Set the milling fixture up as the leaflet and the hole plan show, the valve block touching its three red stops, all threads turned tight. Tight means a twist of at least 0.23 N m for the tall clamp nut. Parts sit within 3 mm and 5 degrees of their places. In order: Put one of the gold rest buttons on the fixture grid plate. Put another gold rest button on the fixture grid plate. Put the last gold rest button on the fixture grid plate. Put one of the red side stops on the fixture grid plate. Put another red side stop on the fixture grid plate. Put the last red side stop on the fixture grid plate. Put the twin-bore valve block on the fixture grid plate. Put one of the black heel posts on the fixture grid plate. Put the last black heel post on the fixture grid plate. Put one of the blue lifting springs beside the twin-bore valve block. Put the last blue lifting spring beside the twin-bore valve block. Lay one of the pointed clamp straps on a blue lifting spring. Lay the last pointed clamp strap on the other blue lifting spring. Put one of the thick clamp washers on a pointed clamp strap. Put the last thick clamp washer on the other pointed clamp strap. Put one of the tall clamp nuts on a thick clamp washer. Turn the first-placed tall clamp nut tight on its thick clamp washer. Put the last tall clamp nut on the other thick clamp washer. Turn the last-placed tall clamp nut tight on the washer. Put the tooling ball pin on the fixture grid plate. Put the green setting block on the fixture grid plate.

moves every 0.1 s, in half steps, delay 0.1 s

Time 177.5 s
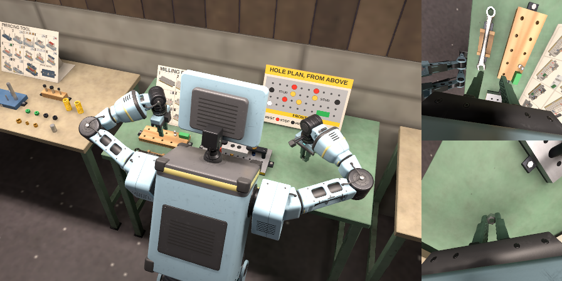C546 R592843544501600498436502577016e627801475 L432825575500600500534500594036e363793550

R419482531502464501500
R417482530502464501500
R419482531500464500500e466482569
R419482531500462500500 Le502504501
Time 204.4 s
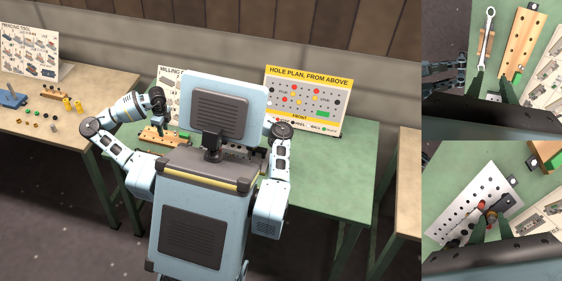C546 R498842579500600499429501570027e562797536 L432825575500600500534500594036e363794550

R500500500500538500500e500492500
R500500500498580499500
R500500500498600499500
R500500500500604500500e500494500
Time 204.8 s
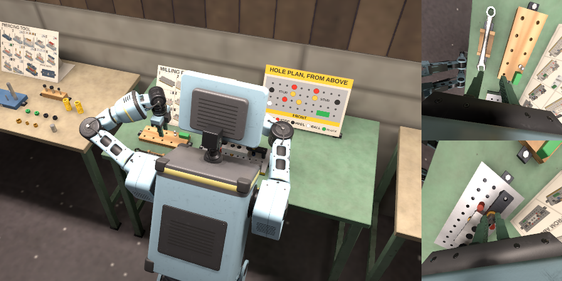C546 R498842579500600500457500590016e562796536 L432825575500600500534500594036e364795550

R500500500500604500500
R500500500498602499500
R500500500498602499500
R500500500498604499500e498490499
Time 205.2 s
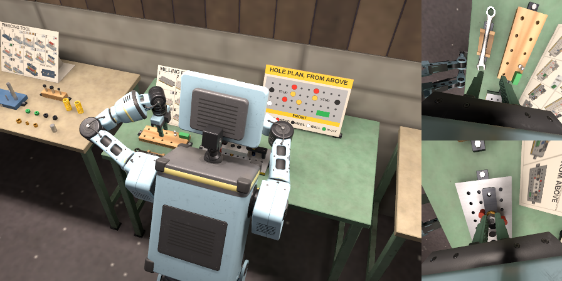C546 R498842579500600500531500595016e562796536 L432825575500600500534500594036e364795550

R500500500500604500500
R500500500500602500500
R500500500498602499500
R500500500498602499500e498492499
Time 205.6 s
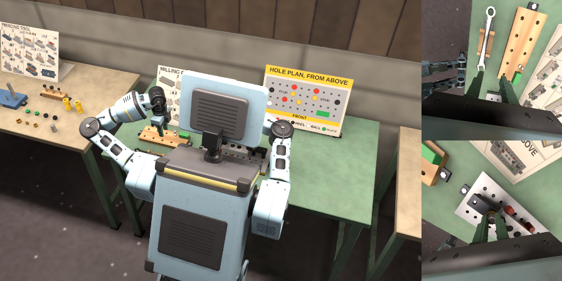C546 R498843579500600500589500546016e562794536 L432825575500600500534500594036e364794550

R500500500500602500500
R500500500500602500500
R500500500500604500500e501492498
R500500500500604500500
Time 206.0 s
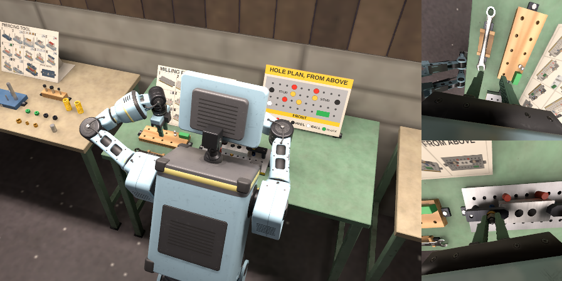C546 R498843579501600500596499473016e562793536 L432825575500600500534500594036e364795550

R500500500500602500500
R500500500500602500500e503492499
R500500500499602502500
R500500500499602502500
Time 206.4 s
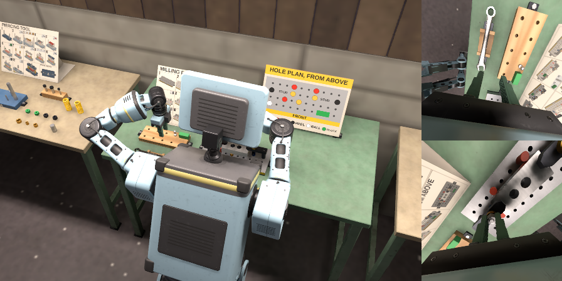C546 R498843579501600500551500414016e562792536 L432825575500600500534500594036e364794550

R500500500500604500500e498492499
R500500500500598500500
R500500500500560500500
R500500500500522500500
